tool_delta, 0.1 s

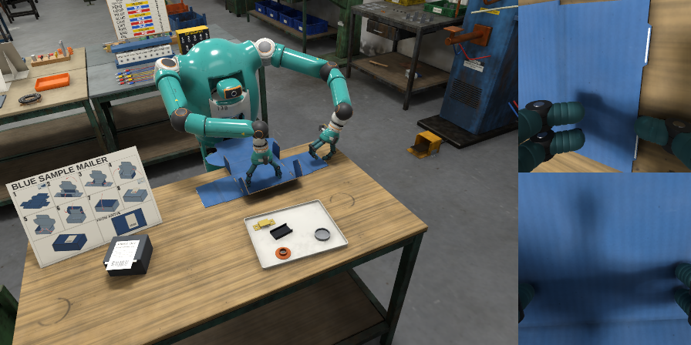R -45 901 1172, 1 100 0, 92 -1 40, 119, tips 0 -69 145, 12 67 148, -12 68 147. L 197 899 1296, -45 89 -13, 81 46 36, 37, tips 0 31 133, 12 -22 130, -12 -22 130. Base. Camera 1739, -4 59 80, 100 7 0

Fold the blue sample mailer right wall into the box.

R502500513506500500501i500503499m500500500 L500494503508501501484t500489496i500499500m500500500 B500500500
